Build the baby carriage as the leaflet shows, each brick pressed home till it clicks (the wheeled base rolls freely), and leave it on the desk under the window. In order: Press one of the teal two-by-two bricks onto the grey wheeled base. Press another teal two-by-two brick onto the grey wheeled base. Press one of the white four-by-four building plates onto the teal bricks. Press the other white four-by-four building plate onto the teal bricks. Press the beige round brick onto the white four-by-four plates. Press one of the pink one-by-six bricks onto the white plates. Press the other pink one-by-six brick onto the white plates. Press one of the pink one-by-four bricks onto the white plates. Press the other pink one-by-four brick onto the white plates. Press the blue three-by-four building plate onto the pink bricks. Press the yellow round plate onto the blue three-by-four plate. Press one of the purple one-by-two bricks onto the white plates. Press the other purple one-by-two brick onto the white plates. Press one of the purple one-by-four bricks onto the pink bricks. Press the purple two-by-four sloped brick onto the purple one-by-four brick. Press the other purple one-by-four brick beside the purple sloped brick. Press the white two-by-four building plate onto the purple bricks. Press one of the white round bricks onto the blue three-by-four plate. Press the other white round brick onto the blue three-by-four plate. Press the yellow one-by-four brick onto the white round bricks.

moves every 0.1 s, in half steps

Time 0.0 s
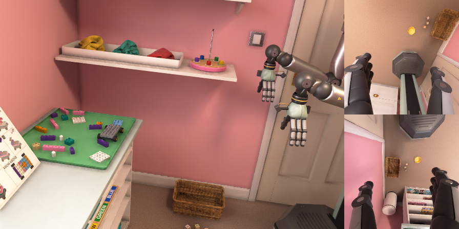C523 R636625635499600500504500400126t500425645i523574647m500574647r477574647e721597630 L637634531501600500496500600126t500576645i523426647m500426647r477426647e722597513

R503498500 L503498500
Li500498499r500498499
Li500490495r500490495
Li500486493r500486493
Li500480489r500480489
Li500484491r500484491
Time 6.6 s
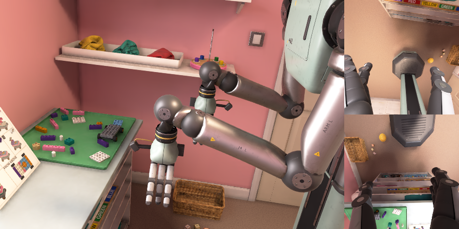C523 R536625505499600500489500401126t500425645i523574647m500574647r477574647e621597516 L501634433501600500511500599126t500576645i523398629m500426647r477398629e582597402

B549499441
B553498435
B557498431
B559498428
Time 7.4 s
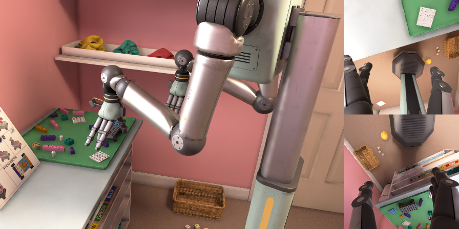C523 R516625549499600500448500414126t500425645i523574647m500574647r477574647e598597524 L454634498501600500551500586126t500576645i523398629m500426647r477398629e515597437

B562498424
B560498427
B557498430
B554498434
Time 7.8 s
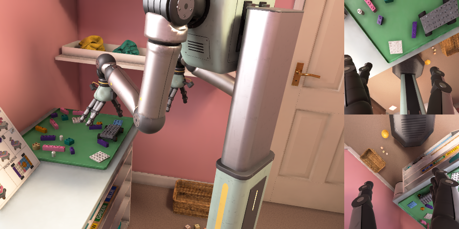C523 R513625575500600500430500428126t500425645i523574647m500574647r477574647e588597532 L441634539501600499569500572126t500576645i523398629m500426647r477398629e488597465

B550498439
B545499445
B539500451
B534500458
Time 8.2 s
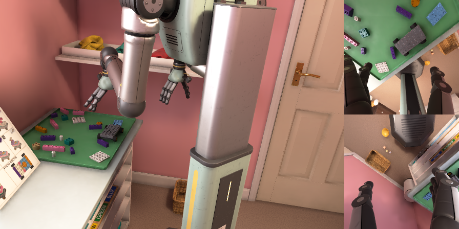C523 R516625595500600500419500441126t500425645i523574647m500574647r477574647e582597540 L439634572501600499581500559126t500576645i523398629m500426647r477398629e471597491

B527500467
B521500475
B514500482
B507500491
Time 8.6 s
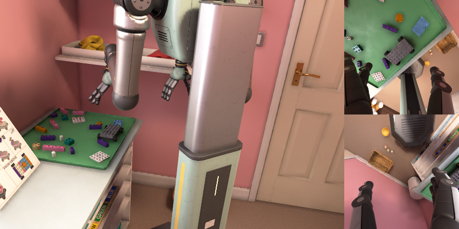C523 R518625604500600500415500448126t500425645i523574647m500574647r477574647e579597544 L439634588500600499585500552126t500576645i523398629m500426647r477398629e465597504

hold
hold
hold
hold
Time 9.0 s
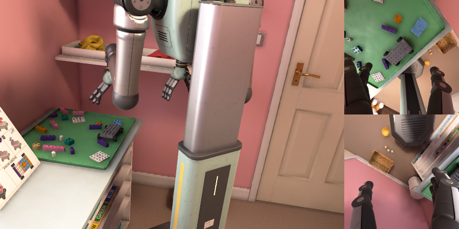C523 R518625604500600501414500448126t500425645i523574647m500574647r477574647e579597544 L440634588500600499586500552126t500576645i523398629m500426647r477398629e465597505

hold
hold
hold
hold
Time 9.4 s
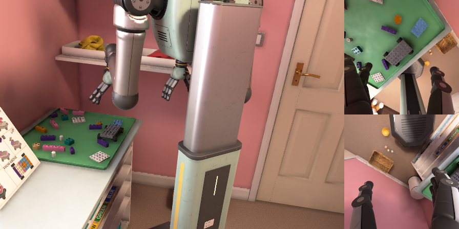C523 R518625605500600500414500448126t500425645i523574647m500574647r477574647e579597544 L439634589500600499585500552126t500576645i523398629m500426647r477398629e465597505

hold
L497498500501502501500
L488496508503506505500
L471490517508512512500
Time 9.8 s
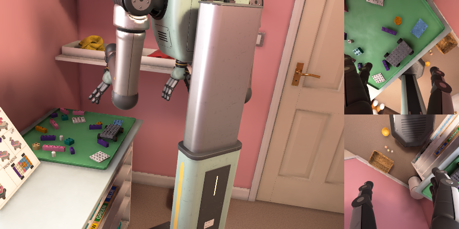C523 R518625604500600500414500448126t500425645i523574647m500574647r477574647e579597544 L438634589499600500587501550126t500576645i523398629m500426647r477398629e464597505

L455482529513520522500
L439470542517530529500
L428460553519538536500
L423450562522548541500
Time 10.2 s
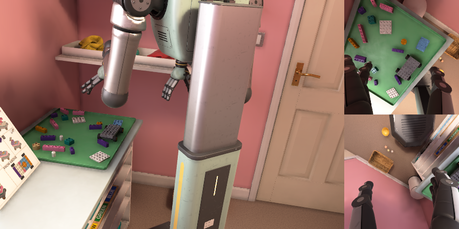C523 R518625604500600500414500448126t500425645i523574647m500574647r477574647e579597544 L425628599480597514594515531126t500576645i523398629m500426647r477398629e453595505

L423438571522556547500
L429426576523564550500
L443422572520570550500e409464491
L457420566517576553500e399454487
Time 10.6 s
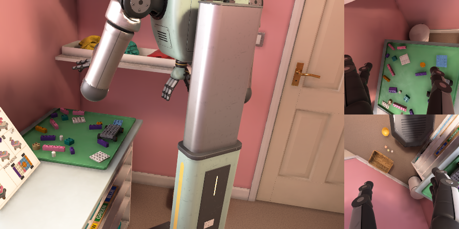C523 R518625604500600500414500448126t500425645i523574647m500574647r477574647e579597544 L409613616460581543588547492126t500576645i523398629m500426647r477398629e435589504

L472428553508580551500e398446481
L484440536503582548500e404438481
L492452515495580544500e408430477
L495464490485580543500e411424474
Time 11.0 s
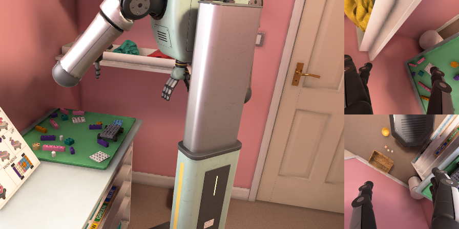C523 R518625604500600500414500448126t500425645i523574647m500574647r477574647e579597544 L404600625468566568547573451126t500576645i523398629m500426647r477398629e413576500

L491474468478574539500e421418472
L484486446474568535500e429416468
L479494427469562531500e437416465
L475500414465552525500e449420467
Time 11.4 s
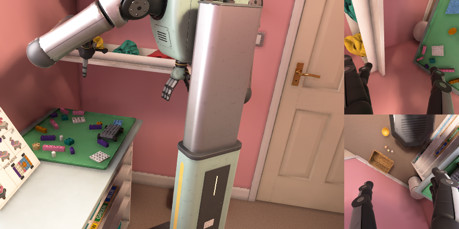C523 R518625604500600500414500448126t500425645i523574647m500574647r477574647e579597544 L401597615484572567493567426126t500576645i523398629m500426647r477398629e397558493

L472500408466544517500e460426467
L471500404467536513500e470434468
L474498409469528510500e477444471
L477496421475522507500e485454475
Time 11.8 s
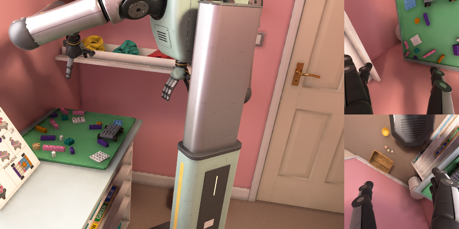C523 R518625604500600501414500448126t500425645i523574647m500574647r477574647e579597544 L394597594492585552465546418126t500576645i523398629m500426647r477398629e390543485

L484496434479516503500e489464482
L490496454485510502500
L496496475490506502500
L501498490
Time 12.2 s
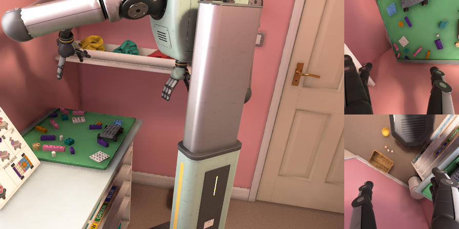C523 R518625604500600501414500448126t500425645i523574647m500574647r477574647e579597544 L391597584494591542457536417126t500576645i523398629m500426647r477398629e389538482

hold
hold
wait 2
L504496498
hold
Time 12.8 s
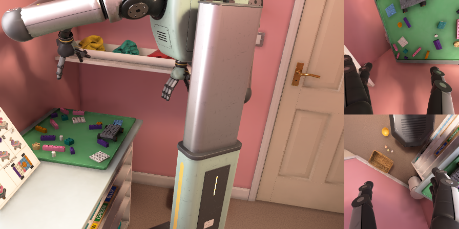C523 R518625604500600501414500448126t500425645i523574647m500574647r477574647e579597544 L391597583494591542457535417126t500576645i523398629m500426647r477398629e388538482

L504496498
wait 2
R503500500
R503504500 L503504500
R503514500e497516503 L503512500e500514503
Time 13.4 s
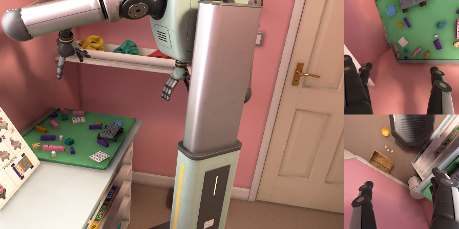C523 R518625604500600501414500448126t500425645i523574647m500574647r477574647e579597544 L391597583494591542457535417126t500576645i523398629m500426647r477398629e388538482

R503524500e497530503 L503524500e499528501
R503534500e497540503 L504534498e499538501
R501542499e499542501 L503540500e501542501
R501550499e500542500 L503548500e501546501
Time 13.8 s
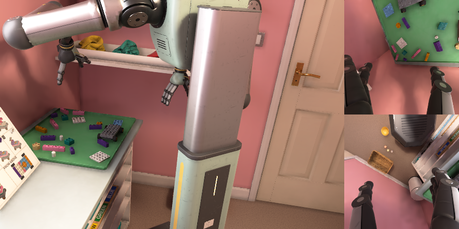C523 R518633604500600500414500448126t500425645i523574647m500574647r477574647e579605544 L391605583494591542457535417126t500576645i523398629m500426647r477398629e388545482

R503548500e500540500 L503546500e501544501
R503544500e500540500 L504542498e501544501
R503540500e499540501 L504538498e500542500
R503538500e499540501 L504538498e500540500
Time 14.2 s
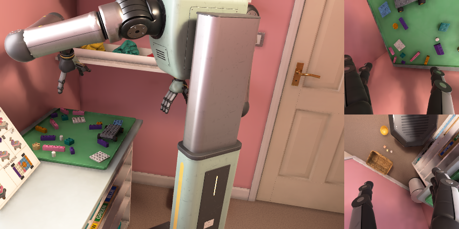C523 R518643604500600501414500448126t500425645i523574647m500574647r477574647e579613544 L391615583494591542457535417126t500576645i523398629m500426647r477398629e389554481

R503538500e499542501 L503538500e499540501
R501540499e499542501 L503538500e500542503
R501542499e499542501 L501540499e501544501
R503538500e497540500 L501538499e500542500
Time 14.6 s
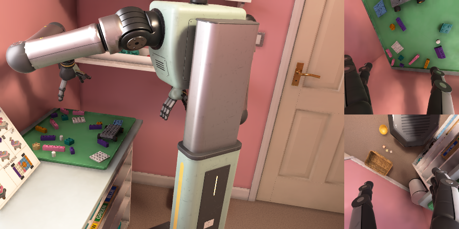C523 R518652604500600501414500448126t500425645i523574647m500574647r477574647e580622544 L391624583494591542457535417126t500576645i523398629m500426647r477398629e389563481

R504538498e497540500 L503538500e499540501
R503538500e499542501 L503536500e500540503
R503538500e497542503 L504536498e500542503
R501542499e499542501 L504540498e501544501
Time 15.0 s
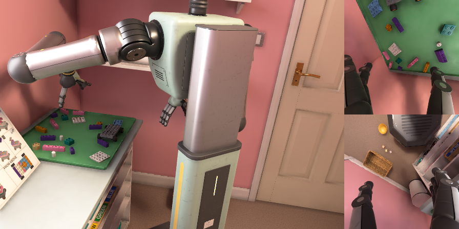C523 R518661604500600501414500448126t500425645i523574647m500574647r477574647e579631544 L391633583494591542457535417126t500576645i523398629m500426647r477398629e389572481

R501540499e499542501 L503540500e501542501
R503540500e499540501 L503538500e500540503
R503538500e499540501 L501536499e500540503
R503538500e499542501 L501538499e499542501
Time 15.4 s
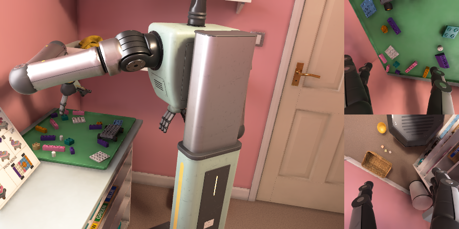C523 R518670604500600501414500448126t500425645i523574647m500574647r477574647e580640544 L391642583494591542457535417126t500576645i523398629m500426647r477398629e389581481

R501538499e497542503 L503538500e500542503
R501536499e497542503 L503534500e500540503
R503528500e495542503 L503524500e499538504
R503516500e495528503 L503514500e500526503
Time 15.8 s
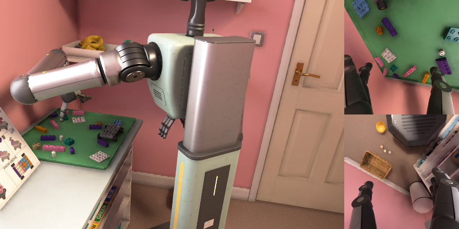C523 R518678604500600501414500448126t500425645i523574647m500574647r477574647e579649544 L391650583495591542457535417126t500576645i523398629m500426647r477398629e388590482

L503504500
hold
hold
R503502500
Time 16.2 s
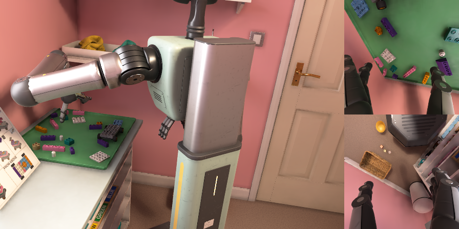C523 R518678604500600501414500448126t500425645i523574647m500574647r477574647e579650544 L392650583494591542457535417126t500576645i523398629m500426647r477398629e388591482

hold
Lt500498500m500502500
L501496499t500495500m500505500
L501494499t500492500m500508500e497490500
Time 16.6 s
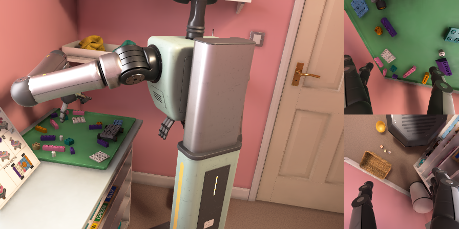C523 R518678604500600501414500448126t500425645i523574647m500574647r477574647e579650544 L391650583494591542457535417125t500572645i523398629m500430647r477398629e388591482

L503488500t500490500m500510500e494484500
L504484498t500490500m500511500e495484503
L503480494497500500500t500491500m500511500e495484503
L502478491t500493500m500511500e496484504
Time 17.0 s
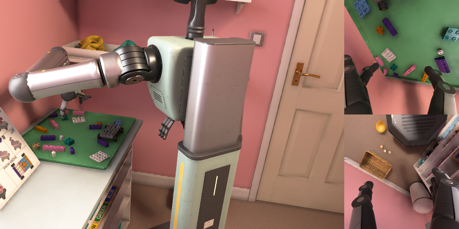C523 R518678604500600501414500448126t500425645i523574647m500574647r477574647e579651544 L391647583494591541457535417101t500561646i523398629m500443647r477398629e387587482

L504482487496500499500t500494500m500511500e496482502
L505486483494500497500t500494499m500511500e496484502
L506490481491502498500t500493499m500511496e494482500
L506496478490502499500t500492499m500511492e496486504
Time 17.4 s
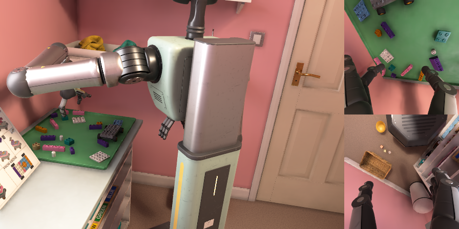C523 R518678604500600501414500448126t500425645i523574647m500574647r477574647e579651544 L392644579496593536456531416080t500554645i523398629m500456645r477398629e386583482

L504502477490502499500t500492500m500511488e497486500
L504508474490502496500t500491499m500511487e497484497
L506512473490502496500t500491496m500509491e497484497
L506518473489502498500t500491492m500504495e497486500
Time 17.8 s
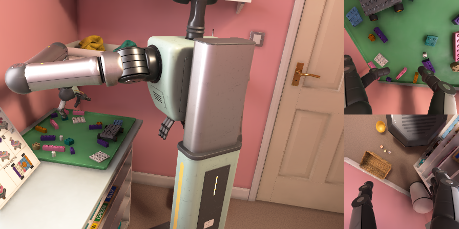C523 R518678604500600501414500448126t500425645i523574647m500574647r477574647e579651544 L393647573498596529456525414057t500545643i523398629m500470631r477398629e386580481

L506524473489502498500t500491489m500503498e499490501
L504526474490500499500t500490487e499490501
L506530476490500499500t500490490m500501500e499492501
L506532478490502499500t500493499i500501501m500507498r500501501e497490503
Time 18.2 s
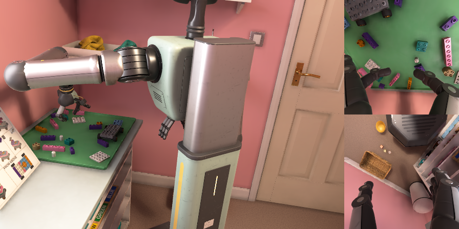C523 R518678604500600501414500448126t500425645i523574647m500574647r477574647e579650544 L393653568499598521455519412043t500532630i523398629m500471630r477398629e385577481

L506534478491502498500t500505504i500500499m500500501r500500499e499496504
L504532477491502498500t500503500m500499500e500502503
L504534477490502499500t500499497i500499499m500497501r500499499
L506534478492502500500t500499498i500498498m500502499r500498498
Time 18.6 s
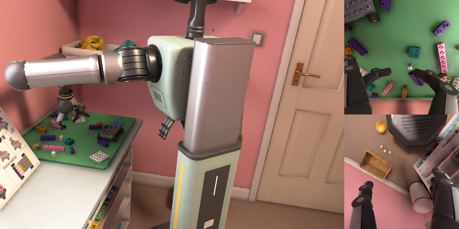C523 R518678604500600501414500448126t500425645i523574647m500574647r477574647e579650544 L394661563501599514454513412044t500533630i523400632m500472630r477400632e385577482

L506534478491500498500t500493498i500499499m500512496r500499499
L504530477491500498500t500500499i500497497m500499500r500497497
L506528478492502500500t500501500m500497501
L505526480492502500500t500500499m500493502
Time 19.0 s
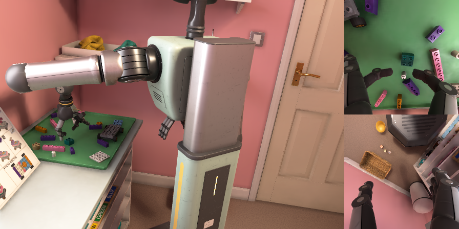C523 R518678604500600501414500448126t500425645i523574647m500574647r477574647e579650544 L395668558502600508454508412040t500532629i523401633m500474630r477401633e385579482

L503520484
L504514490496500499500
L504508493t500499500
L503504494
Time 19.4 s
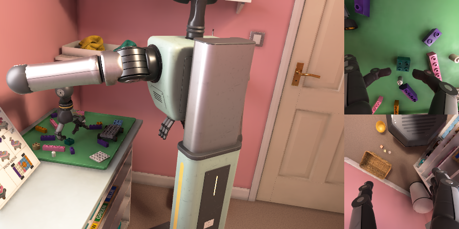C523 R518678604500600501414500448126t500425645i523574647m500574647r477574647e579650544 L395672556503600505454506412041t500531629i523401632m500472630r477401632e386581483

L503502497
hold
hold
hold
L501506499499500501500
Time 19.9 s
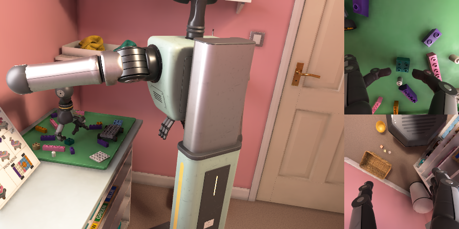C523 R518678604500600501414500448126t500425645i523574647m500574647r477574647e579650544 L395672555503600505454506412041t500530629i523401632m500472630r477401632e386581482

L501516499
L503524500
L501526499t500498500m500501500
L500518500t500494500m500505500
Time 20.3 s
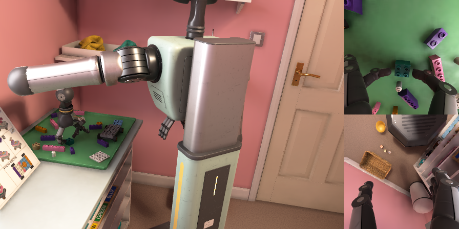C523 R518678604500600501414500448126t500425645i523574647m500574647r477574647e579650544 L395677555502600504454505412041t500530629i523401632m500472630r477401632e386583484

L501510499t500491500m500508500
Lt500488500m500511500
Lt500500499i500497497m500502499r500497497
Lt500496497i500499499m500509495r500499499
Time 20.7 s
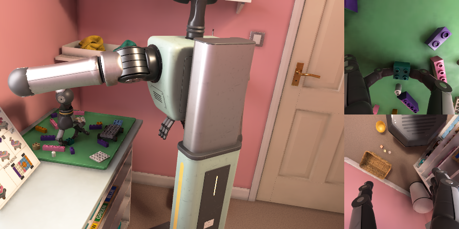C523 R518678604500600501414500448126t500425645i523574647m500574647r477574647e579650544 L395679555502600505453505412028t500523630i523401632m500477631r477401632e386583483

Lt500491494i500502501m500519489r500502501
Lt500486492i500504503m500523486r500504503
L503496500i500505504m500521489r500505504
L506484503t500484492i500504503m500523488r500504503
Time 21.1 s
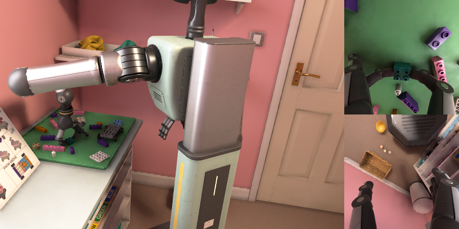C523 R518678604500600501414500448126t500425645i523574647m500574647r477574647e579650544 L395678555502600505453505412026t500523628i523408638m500479629r477408638e386583484

L510468507
L526448518499496499500i500502501r500502501e491472525
L546436536499490499500e488460543
L564448552500486500500e491464567
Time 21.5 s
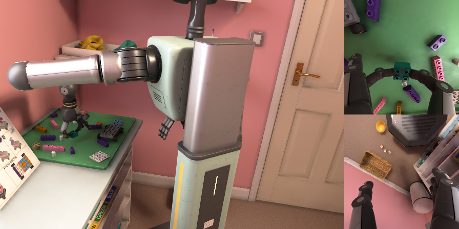C523 R518678604500600501414500448126t500425645i523574647m500574647r477574647e579651544 L400669560503600505457505410026t500523628i523411640m500479629r477411640e385578488

L580470561500484500500i500504502m500524487r500504502e496470588
L586486563500484500500e501468598
L584494565500484500500i500505503r500505503e510468609
L584498565500482500500i500505503r500505503e517468610
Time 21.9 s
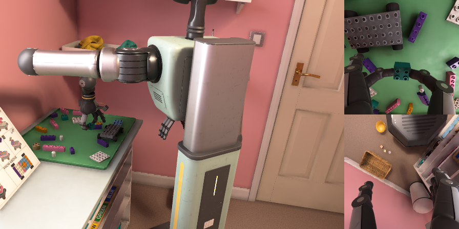C523 R518679604500600501414500448126t500425645i523574647m500574647r477574647e579651544 L417665573501600505468505405025t500523629i523415642m500479630r477415642e385571508

L584498565500482500500e526480606
L580500561500484500500e532482602
L575506557500484500500e535488590
L556514542500488500500
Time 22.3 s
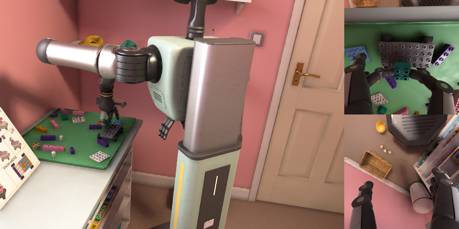C523 R518679604500600500414500448126t500425645i523574647m500574647r477574647e579651544 L434666587500600504480504402025t500523629i523418644m500479630r477418644e392567531

L535518526501494499500
L518514510
hold
hold
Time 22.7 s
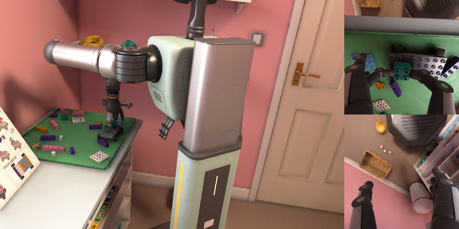C523 R518678604500600501414500448126t500425645i523574647m500574647r477574647e579651544 L439669590501600505483505402025t500523629i523418644m500479630r477418644e395569536

hold
hold
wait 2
L499498499
hold
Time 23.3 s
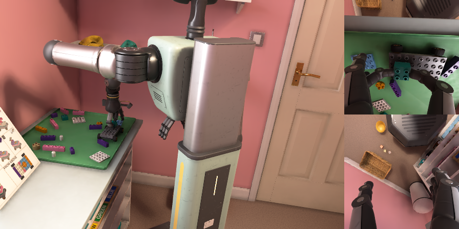C523 R518678604500600500414500448126t500425645i523574647m500574647r477574647e579651544 L439669590501600505483505402025t500523629i523418644m500479630r477418644e394569535

hold
hold
L501500499496498502500
L503502500495498503500
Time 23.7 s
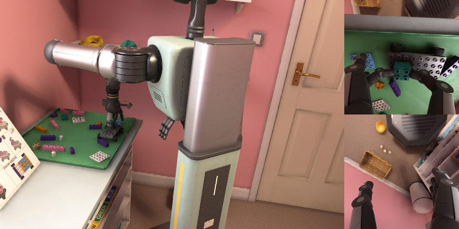C523 R518678604500600501414500448126t500425645i523574647m500574647r477574647e579651544 L439669590500600503484503401025t500523629i523418644m500479630r477418644e395569536

L503504500
L501504499
L501504499
L501506499
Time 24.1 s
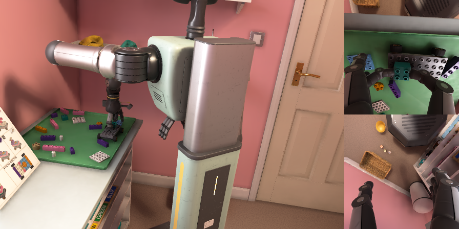C523 R518678604500600501414500448126t500425645i523574647m500574647r477574647e579651544 L439670590500600502484502401025t500523629i523418644m500479630r477418644e396570537

L501508499
L501512499
L501514499
L501514499
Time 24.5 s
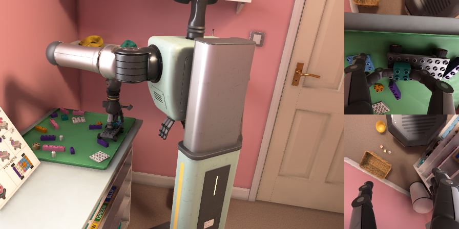C523 R518678604500600501414500448126t500425645i523574647m500574647r477574647e579651544 L439671591500600503484503401026t500522628i523418644m500479629r477418644e396571538

L500512497
hold
hold
L500504494t500492497m500513495
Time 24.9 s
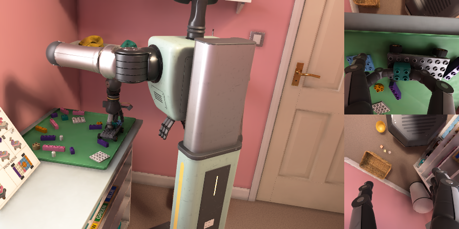C523 R518679604500600501414500448126t500425645i523574647m500574647r477574647e579651544 L439671591500600503484503401026t500522628i523418644m500479629r477418644e396571538

L500500494t500500501m500501500
L500500497t500501500
L501500499m500499500
Lt500501499
